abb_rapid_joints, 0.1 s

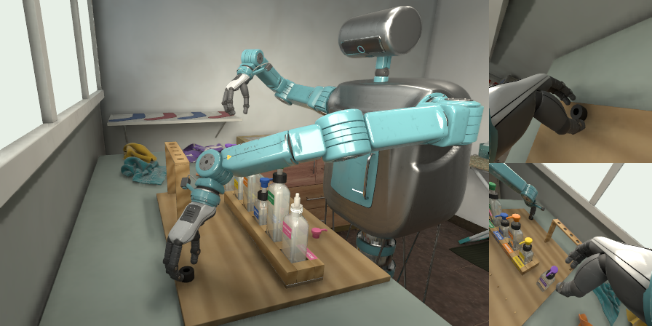R joints 126 90 -87 120 107 -79 20, 391 -342 312, -6 19 -98, 95 32 0, 44, tips 15 17 124, 24 77 125, 6 76 126. L joints 97 6 -117 49 68 -71 99, 673 160 45, 0 0 -100, -70 -71 0, 45, tips 15 -17 124, 24 -77 125, 7 -77 125. Torso joints 299. Base. Camera 749 745 447, -32 -90 -28, -94 33 2
T_ROB_R: MoveAbsJ [126.3,89.6,-86.5,119.9,106.9,-78.9,19.9], vmax, fine, tool0;
T_ROB_R: g_MoveTo 44.1;
T_ROB_R: Set_thumb [15.0,17.3,124.5];
T_ROB_R: Set_index [23.6,76.8,125.5];
T_ROB_R: Set_middle [5.9,76.1,125.7];
T_ROB_L: MoveAbsJ [96.5,5.6,-116.6,48.7,68.3,-71.3,99.2], vmax, fine, tool0;
T_ROB_L: g_MoveTo 45.2;
T_ROB_L: Set_thumb [14.9,-16.5,124.4];
T_ROB_L: Set_index [24.0,-76.8,125.4];
T_ROB_L: Set_middle [6.6,-76.5,125.3];
Set_torso [299.3];
Set_base [0.0,0.0,0.0];

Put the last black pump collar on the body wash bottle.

T_ROB_R: g_MoveTo 44.0;
T_ROB_R: Set_thumb [14.6,17.6,124.2];
T_ROB_R: Set_middle [5.9,75.7,125.7];
T_ROB_L: MoveAbsJ [94.9,5.0,-116.7,47.1,67.5,-70.2,99.4], vmax, fine, tool0;
T_ROB_L: Set_thumb [14.7,-16.7,124.4];
T_ROB_L: Set_index [24.0,-76.9,125.4];
T_ROB_L: Set_middle [6.6,-76.6,125.3];
Set_base [0.0,0.1,0.0];
